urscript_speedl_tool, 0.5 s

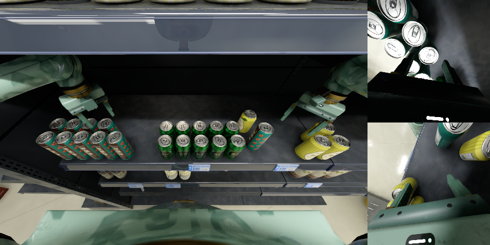R 452 380 307, -12 99 -10, -66 0 75, 90. L -318 349 314, 0 100 0, 71 0 71, 71. Base. Head 0 50. Camera 525, 0 77 64, 100 0 0

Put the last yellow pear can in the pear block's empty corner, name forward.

speedl(in_tool([0.070, 0.241, 0.012, 0.05, -0.28, -0.58]), a=5) # right
rq_move(47) # right
speedl(in_tool([0.000, 0.000, 0.000, 0.00, 0.00, 0.00]), a=5) # left
rq_move(90) # left
set_base([0.000, 0.000, 0.000])
set_head([0.00, 0.00])
